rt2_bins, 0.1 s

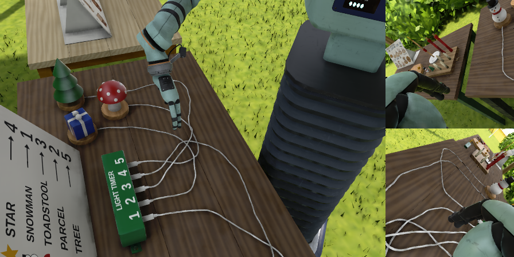R 278 -407 133, -1 -1 -100, 73 68 -1, 81, tips 13 -10 103, 20 87 105, 6 90 106. L 392 209 309, 0 0 -100, -100 0 0, 81, tips 13 10 103, 18 -89 104, 3 -90 105. Base. Camera 855 -113 777, -63 -25 -74, -40 92 3

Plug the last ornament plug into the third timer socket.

1 128 128 128 128 128 128 0 128 128 128 128 128 128 128 128 128 128 128 128 128 128 128 0 128 128 128 128 128 128 128 128 128 128 128 128
